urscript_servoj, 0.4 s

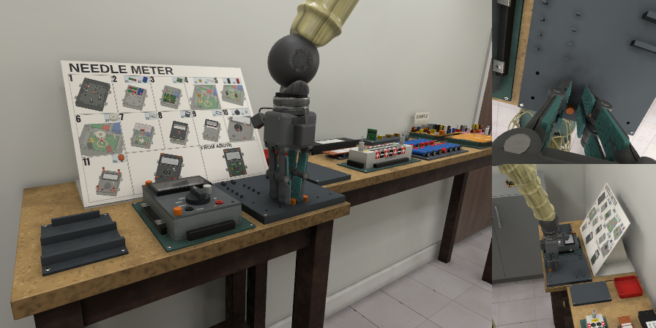R joints 148 25 9 130 -57 -32 64, 562 -263 20, 0 0 -100, -30 -95 0, 20. Torso joints 535. Camera 268 216 219, 61 -75 -26, -77 -64 2
servoj([2.5769, 0.4361, 0.1591, 2.2605, -0.9876, -0.5534, 1.1175])
rq_move(211)
set_torso([0.535])

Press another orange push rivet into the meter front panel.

servoj([2.5790, 0.4365, 0.1593, 2.2622, -0.9871, -0.5539, 1.1177])
rq_move(255)
